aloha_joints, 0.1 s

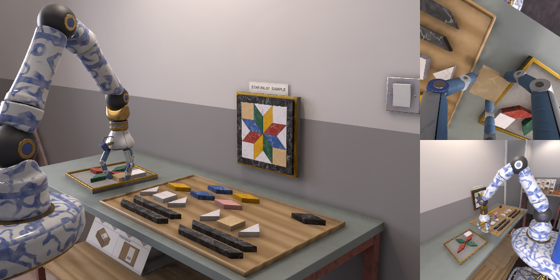R joints -15 24 6 116 -4 40 -62, 439 136 64, -1 0 -100, 8 100 0, 57, tips 0 -34 146, 32 18 146, -33 18 146. Torso joints 538. Base. Camera -325 -1110 491, 67 71 -22, 73 -69 -2
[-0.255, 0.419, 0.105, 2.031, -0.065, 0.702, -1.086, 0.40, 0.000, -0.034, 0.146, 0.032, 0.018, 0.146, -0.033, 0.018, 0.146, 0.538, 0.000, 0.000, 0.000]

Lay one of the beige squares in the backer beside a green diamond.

[-0.391, 0.456, 0.086, 1.985, -0.042, 0.704, -0.977, 0.29, 0.000, -0.028, 0.144, 0.020, 0.013, 0.143, -0.021, 0.012, 0.143, 0.539, 0.000, 0.000, 0.000]
